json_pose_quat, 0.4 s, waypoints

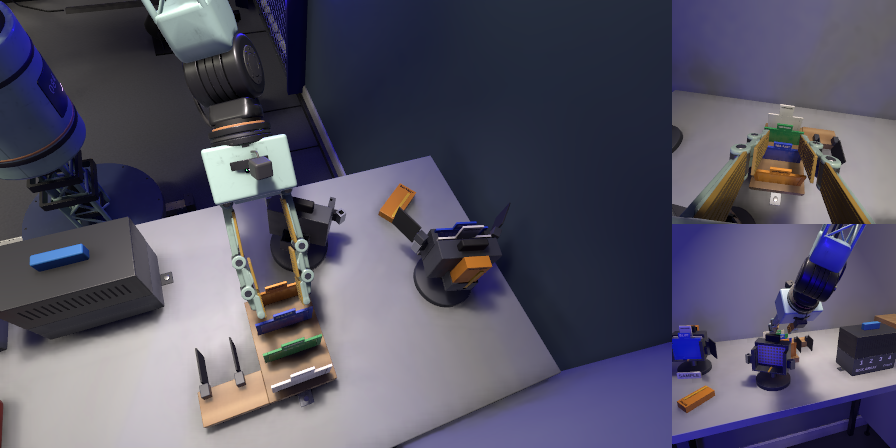R 530 -778 133, 0 -77 -64, -100 0 0, 58. Camera 491 -982 714, 25 44 -86, 94 -34 10
{"arm": {"position": [0.530, -0.778, 0.133], "rotation": [0.299, 0.640, -0.642, 0.298], "gripper": 0.058}}

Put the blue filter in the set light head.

{"arm": {"position": [0.529, -0.791, 0.115], "rotation": [0.295, 0.642, -0.641, 0.300]}}
